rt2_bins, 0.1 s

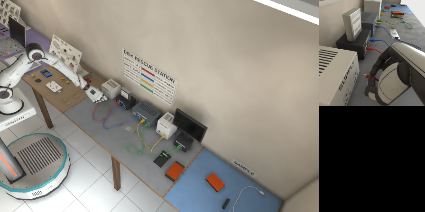R 716 -236 29, 52 2 -85, 3 -100 0, 0, tips 25 53 154, 26 78 156, 9 65 86, -14 62 77, -32 61 70. Base. Camera -63 -1500 1550, 53 43 -73, 71 -70 11

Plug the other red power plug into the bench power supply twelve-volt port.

0 130 128 128 128 136 128 255 128 128 128 128 128 128 128 128 128 128 128 129 128 128 128 128 128 128
